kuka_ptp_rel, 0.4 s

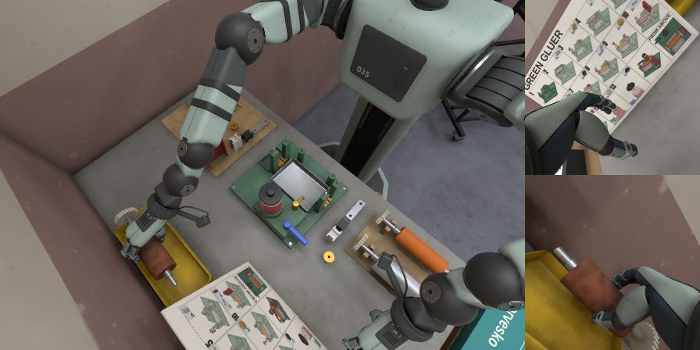R joints 107 -2 23 53 19 7 -13, 763 -112 110, 35 -2 -94, 94 0 35, 47, tips 13 9 105, 20 68 105, 5 68 105, -9 36 47. L joints 140 45 16 109 24 8 -39, 540 324 109, 1 -1 -100, -100 1 -1, 66, tips 13 0 105, 20 -78 106, 6 -79 105, -8 -34 55. Torso joints 695. Base. Camera 623 165 715, -26 -34 -90, -73 69 -5

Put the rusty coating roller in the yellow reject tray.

R: PTP_REL {A1 -3.13, A2 -1.31, A3 -0.39, A4 -3.67, A5 -0.58, A6 -0.47, A7 -0.36}
R: GRIP(31.9)
L: GRIP(65.8)
